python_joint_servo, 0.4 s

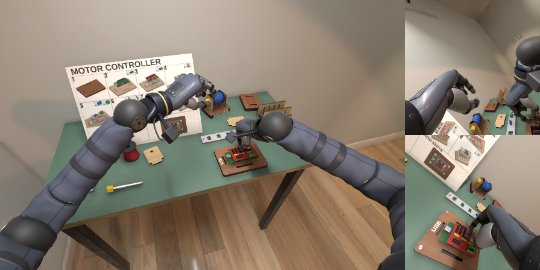R joints 34 53 -41 119 32 -77 47, 529 -253 59, 7 -4 -100, 100 3 7, 1, tips 15 35 124, 16 56 125, 6 45 63, -11 43 56, -22 42 51. L joints 50 13 -48 99 56 -33 -5, 561 -144 243, 35 -68 -64, -29 57 -76, 5, tips 15 -32 124, 15 -62 126, 6 -44 74, -10 -40 66, -21 -39 60. Torso joints 646. Base. Head -14 46. Camera 126 -17 560, 68 -16 -71, -23 -97 0
right.servo_j([0.593, 0.924, -0.709, 2.077, 0.558, -1.336, 0.812])
right.gripper.move(0.001)
right.move_thumb(0.015, 0.035, 0.124)
right.move_index(0.016, 0.056, 0.125)
right.move_middle(0.006, 0.045, 0.063)
right.move_ring(-0.011, 0.043, 0.056)
right.move_little(-0.022, 0.042, 0.051)
left.servo_j([0.869, 0.230, -0.843, 1.728, 0.971, -0.572, -0.083])
left.gripper.move(0.005)
left.move_thumb(0.015, -0.032, 0.124)
left.move_index(0.015, -0.062, 0.126)
left.move_middle(0.006, -0.044, 0.074)
left.move_ring(-0.010, -0.040, 0.066)
left.move_little(-0.021, -0.039, 0.060)
torso.move(0.646)
base.move(0.000, 0.000, 0.000)
head.move(-0.236, 0.796)

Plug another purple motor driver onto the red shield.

right.servo_j([0.579, 0.923, -0.718, 2.061, 0.555, -1.323, 0.809])
right.gripper.move(0.000)
right.move_thumb(0.019, 0.064, 0.110)
right.move_index(0.022, 0.027, 0.110)
right.move_middle(0.006, 0.045, 0.062)
right.move_ring(-0.011, 0.044, 0.055)
right.move_little(-0.021, 0.042, 0.051)
left.servo_j([0.874, 0.226, -0.845, 1.717, 0.977, -0.571, -0.087])
left.move_index(0.015, -0.061, 0.126)
left.move_middle(0.006, -0.043, 0.074)
left.move_ring(-0.010, -0.040, 0.067)
torso.move(0.645)
